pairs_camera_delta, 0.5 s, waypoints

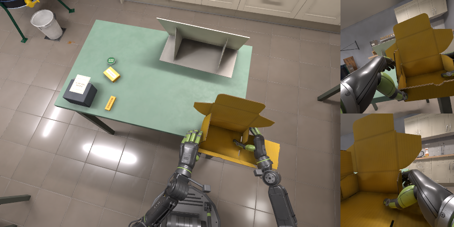R 338 100 890, -60 -39 70, 33 -92 -22, 71, tips 31 9 125, 21 96 125, 4 93 125, -12 89 122, -27 89 109. L 129 132 816, 46 -27 85, 2 96 29, 86, tips 14 4 124, 21 -97 125, 4 -97 125, -13 -98 122, -28 -98 106. Base. Camera 909, -4 -34 -94

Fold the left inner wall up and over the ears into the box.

R: position x=-4 y=+2 z=+7 rotation rx=+0.0 ry=+1.3 rz=-0.6 grip=+8 thumb thumb_x=-16 thumb_y=-9 thumb_z=+0 index index_x=+0 index_y=-2 index_z=+0 middle middle_x=+0 middle_y=+0 middle_z=+0 ring ring_x=+0 ring_y=+0 ring_z=+0 little little_x=+0 little_y=+2 little_z=+0 | L: position x=+32 y=-18 z=+9 rotation rx=+0.1 ry=-4.7 rz=+31.4 grip=-12 thumb thumb_x=+1 thumb_y=-1 thumb_z=+1 index index_x=+1 index_y=+1 index_z=+1 middle middle_x=+0 middle_y=+0 middle_z=+0 ring ring_x=+0 ring_y=+0 ring_z=+0 little little_x=+0 little_y=+0 little_z=+0 | base forward=+0 left=+0 turn_left=+0.0
